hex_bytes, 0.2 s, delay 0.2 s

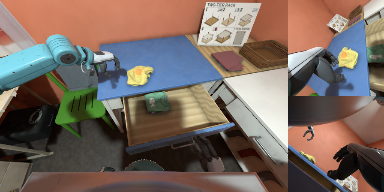R 214 464 85, -25 39 89, -10 -92 38, 42, tips 15 18 124, 21 76 126, 4 76 125. L -155 357 400, 10 98 14, -59 18 -79, 38, tips 14 -20 124, 21 -73 125, 4 -73 125. Base. Head 0 55. Camera 1290, 0 82 57, 100 0 0

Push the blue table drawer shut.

8186408837E07EE8088E580080080080080080080080080080080080080080080098F800800800800800800800800800800800800800800
